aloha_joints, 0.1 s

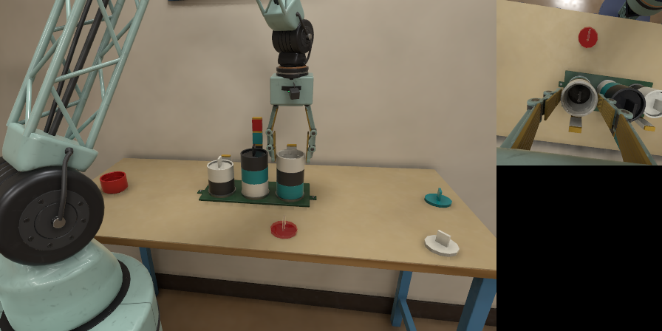R joints 44 28 115 0 37 -32, 509 -466 932, 1 0 -100, 22 97 0, 93. Torso joints 33. Base. Camera -392 -301 1289, 92 -3 -39, -5 -100 -3
[0.773, 0.484, 2.001, 0.006, 0.647, -0.552, 0.53, 0.033, 0.000, 0.000, 0.000]

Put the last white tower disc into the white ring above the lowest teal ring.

[0.773, 0.473, 1.997, 0.006, 0.661, -0.552, 0.53, 0.033, 0.000, 0.000, 0.000]
